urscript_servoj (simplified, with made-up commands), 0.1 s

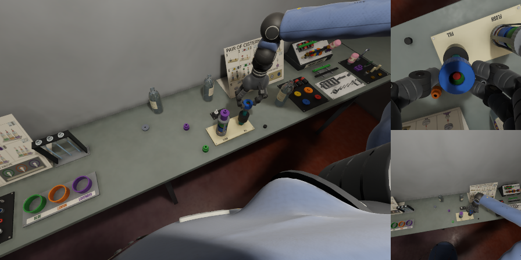R joints 99 69 -119 114 -70 -5 61, 601 -492 197, -1 1 -100, 31 95 0, 38, tips 0 -32 176, 15 30 178, -15 29 178. Torso joints 907. Base. Head -21 57. Camera 122 -35 890, 51 -19 -84, -36 -93 0
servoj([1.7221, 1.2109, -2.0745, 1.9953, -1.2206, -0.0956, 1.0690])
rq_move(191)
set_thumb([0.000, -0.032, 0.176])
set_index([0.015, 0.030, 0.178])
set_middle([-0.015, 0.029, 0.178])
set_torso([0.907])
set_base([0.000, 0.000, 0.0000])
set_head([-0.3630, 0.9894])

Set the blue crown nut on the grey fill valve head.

servoj([1.7061, 1.2187, -2.0525, 2.0015, -1.2268, -0.0997, 1.4961])
rq_move(215)
set_thumb([0.000, -0.020, 0.173])
set_index([0.015, 0.021, 0.176])
set_middle([-0.015, 0.021, 0.176])
set_torso([0.906])
set_base([0.000, 0.000, 0.0001])
set_head([-0.3602, 0.9888])
